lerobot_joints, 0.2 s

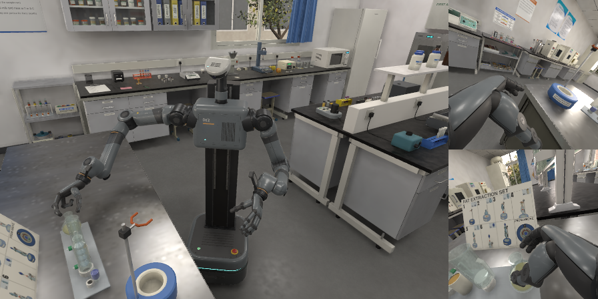R joints -13 83 -14 92 12 -18 143, 584 -588 111, 69 32 -65, 42 -91 0, 52, tips 17 12 124, 27 81 125, 6 81 124, -13 40 67. L joints -4 26 -2 114 -134 43 -130, 562 125 119, 35 -79 -51, -91 -41 -1, 96, tips 17 13 122, 29 -106 124, 6 -107 125, -18 -107 121. Torso joints 608. Base. Camera 1423 123 887, -88 -6 -46, -9 100 3
{"right_j1.pos": -12.6, "right_j2.pos": 83.1, "right_j3.pos": -14.4, "right_j4.pos": 92.0, "right_j5.pos": 11.9, "right_j6.pos": -18.2, "right_j7.pos": 142.6, "right_grip.pos": 54, "right_thumb_x.pos": 17.1, "right_thumb_y.pos": 12.5, "right_thumb_z.pos": 123.7, "right_index_x.pos": 26.7, "right_index_y.pos": 81.1, "right_index_z.pos": 124.6, "right_middle_x.pos": 5.6, "right_middle_y.pos": 81.1, "right_middle_z.pos": 124.3, "right_ring_x.pos": -13.1, "right_ring_y.pos": 40.3, "right_ring_z.pos": 67.2, "left_j1.pos": -3.6, "left_j2.pos": 25.5, "left_j3.pos": -1.5, "left_j4.pos": 113.5, "left_j5.pos": -134.2, "left_j6.pos": 43.0, "left_j7.pos": -129.9, "left_grip.pos": 100, "left_thumb_x.pos": 16.8, "left_thumb_y.pos": 12.6, "left_thumb_z.pos": 122.0, "left_index_x.pos": 29.1, "left_index_y.pos": -105.9, "left_index_z.pos": 123.5, "left_middle_x.pos": 5.6, "left_middle_y.pos": -106.9, "left_middle_z.pos": 124.6, "left_ring_x.pos": -18.0, "left_ring_y.pos": -107.0, "left_ring_z.pos": 121.0, "t1.pos": 607.6, "forward.pos": 0.0, "left.pos": 0.0, "turn_left.pos": 0.0}

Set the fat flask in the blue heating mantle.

{"right_j1.pos": -9.2, "right_j2.pos": 81.3, "right_j3.pos": -17.0, "right_j4.pos": 90.8, "right_j5.pos": 11.7, "right_j6.pos": -19.0, "right_j7.pos": 141.4, "right_grip.pos": 45, "right_thumb_x.pos": 17.1, "right_thumb_y.pos": 20.5, "right_thumb_z.pos": 123.7, "right_index_x.pos": 26.7, "right_index_y.pos": 77.1, "right_index_z.pos": 124.6, "right_middle_x.pos": 5.6, "right_middle_y.pos": 78.1, "right_middle_z.pos": 124.3, "right_ring_x.pos": -13.1, "right_ring_y.pos": 40.4, "right_ring_z.pos": 65.2, "left_j1.pos": -3.6, "left_j2.pos": 25.5, "left_j3.pos": -1.5, "left_j4.pos": 113.5, "left_j5.pos": -134.2, "left_j6.pos": 42.9, "left_j7.pos": -130.0, "left_grip.pos": 100, "left_thumb_x.pos": 16.8, "left_thumb_y.pos": 12.6, "left_thumb_z.pos": 122.0, "left_index_x.pos": 29.1, "left_index_y.pos": -105.9, "left_index_z.pos": 123.5, "left_middle_x.pos": 5.6, "left_middle_y.pos": -106.9, "left_middle_z.pos": 124.6, "left_ring_x.pos": -18.0, "left_ring_y.pos": -107.0, "left_ring_z.pos": 121.0, "t1.pos": 607.6, "forward.pos": 0.0, "left.pos": 0.0, "turn_left.pos": 0.0}
